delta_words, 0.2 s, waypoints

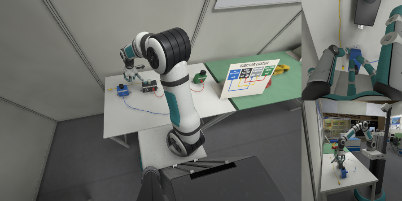R -154 629 575, -5 100 8, -58 3 -82, 26, tips 0 -21 147, 112 -36 130, 13 17 147, -12 16 147, -112 -36 130. Base. Camera 776, 0 86 51, 100 0 0

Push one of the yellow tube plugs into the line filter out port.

R left 80 ccw 17 tipleft 2 open 1t500500499i501500499m501500500r500499500l500500500 B500500500
